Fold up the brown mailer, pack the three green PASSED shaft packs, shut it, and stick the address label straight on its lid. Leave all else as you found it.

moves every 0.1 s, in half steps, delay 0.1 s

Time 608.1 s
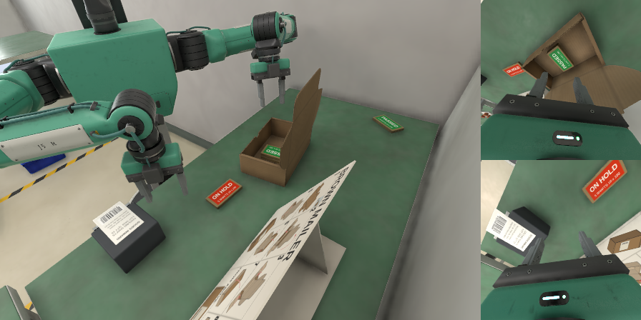C541 R453605345500600500597500522072e361555330 L525594426505596473598501521053e543563529

L583512570508498499500e459516560
L586514565508498499500e465508546
L590518560509498502500e474504533
L594520553509498502503e484500520
L596522547508500499500e492500509
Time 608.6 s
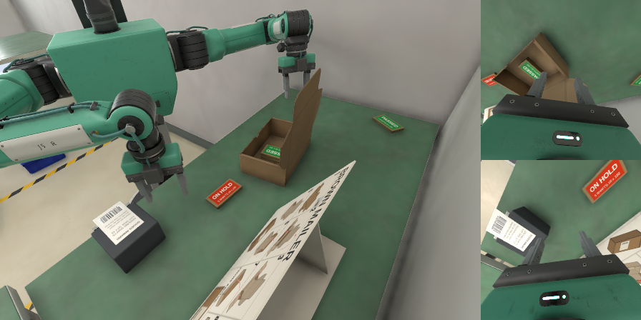C541 R453605345500600500598500522072e361555330 L551598447503598480597501522060e530567546

L598522541508500499504e503498497
L602524534507498501500e511496486
L602526526507498501504
L603530519508498499500
L602532514508498499503
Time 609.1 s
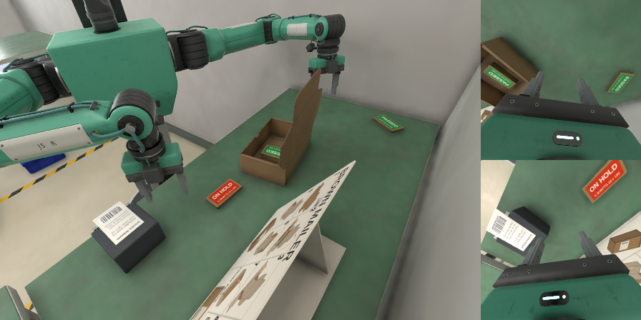C541 R453605345500600500598500522072e360555330 L575605456502599486597501523068e532566545

L601532505506498499500
L604532499506498499504
L603534494506500499500
L601536487508500499504
L600538481508498499500
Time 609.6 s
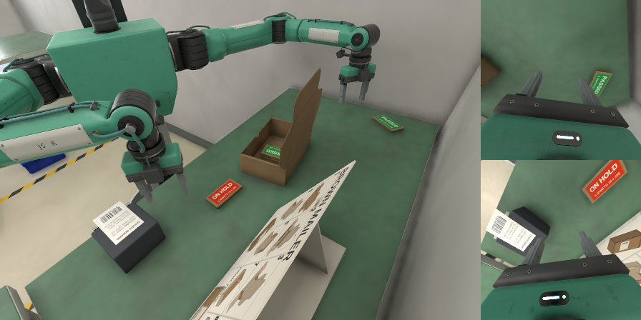C541 R453605345500600500598500522072e360555330 L604615458501600492597501524075e541563532

L600538478506498499503
L597538479506498499500
L593536478506500499500
L574528478504500498500
L551520482504500498500
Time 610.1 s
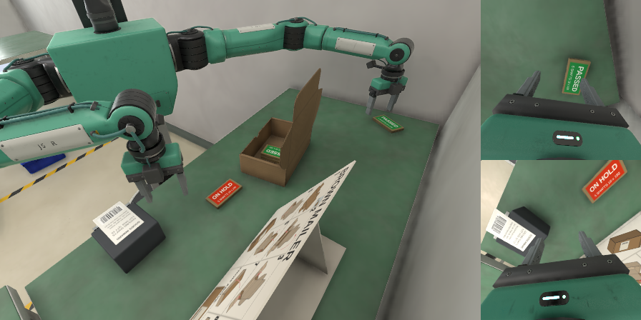C541 R453605344500600500598500522072e360555330 L633626454499600499597501525082e553564500

L524508489
hold
L500496497
hold
L497498497
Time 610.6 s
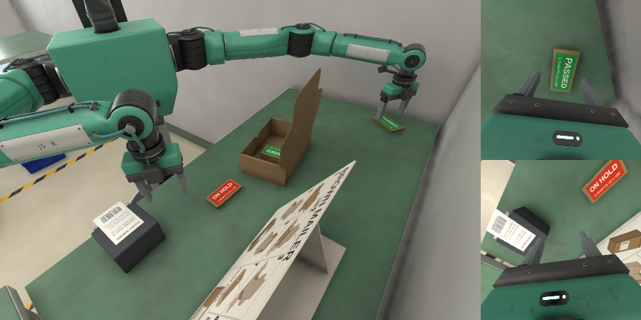C541 R453605345500600500598500522072e360555330 L638628452500600500597500525082e554565493

L496500499
L497506500500498500500
L500516500
L503528500498498499500
L503534500500498497500
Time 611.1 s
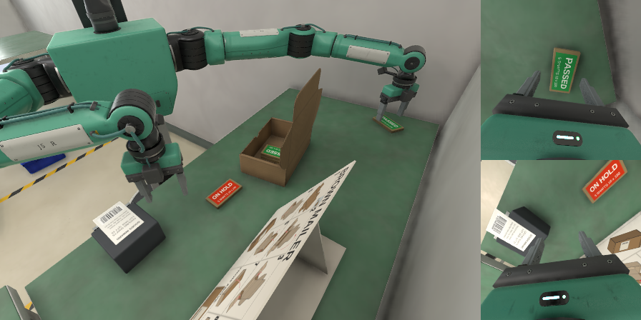C541 R453605345500600500598500522072e360555330 L638630452499600500597500526082e554566492

L502530501500496500500
L500522500
L499510502
hold
hold
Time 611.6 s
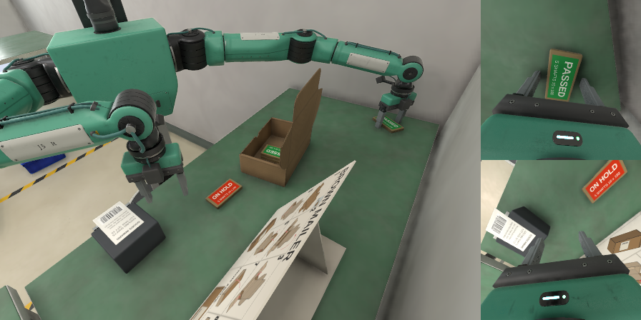C541 R453605344500600500597500522072e360555330 L640638452500600500596500528082e554569489

L497496500501500498495
hold
hold
L496496502498500499495
hold
